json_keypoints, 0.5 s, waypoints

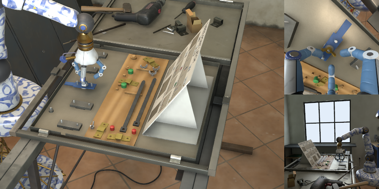R 424 60 932, 0 -1 -100, -10 99 -1, 48, tips 0 -32 133, 28 16 133, -28 16 133. Base. Camera 1014 -1362 2024, -20 77 -61, 97 26 1
{"arm": {"points": [424.3, 60.6, 1052.4, 427.5, 25.9, 932.7, 420.6, 93.2, 932.1], "thumb": [0.0, -31.9, 132.5], "index": [27.5, 15.7, 132.7], "middle": [-27.8, 15.7, 132.9]}, "base": [0.0, 0.0, 0.000]}

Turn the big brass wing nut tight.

{"arm": {"points": [418.4, 25.6, 1053.1, 421.5, -8.7, 933.3, 414.8, 58.2, 932.9], "thumb": [0.0, -31.6, 133.1], "index": [27.0, 15.8, 132.4], "middle": [-27.4, 16.2, 132.8]}}
